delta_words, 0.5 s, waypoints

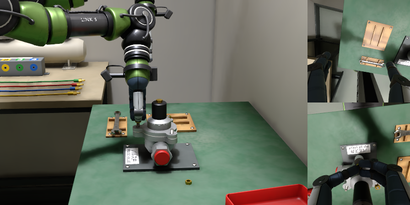R -38 356 924, 0 100 0, -6 0 100, 0, tips 0 -8 128, 12 8 131, -12 7 131. L -26 253 1245, 0 100 -1, 17 -1 -98, 126, tips 0 75 145, 12 -74 147, -12 -74 147. Base. Camera 457, 0 32 95, 100 0 0

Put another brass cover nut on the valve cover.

R left 2 down 2 near 1t500509494i500492495m500494496 L right 0t500500500i500500500m500501500 B500500500
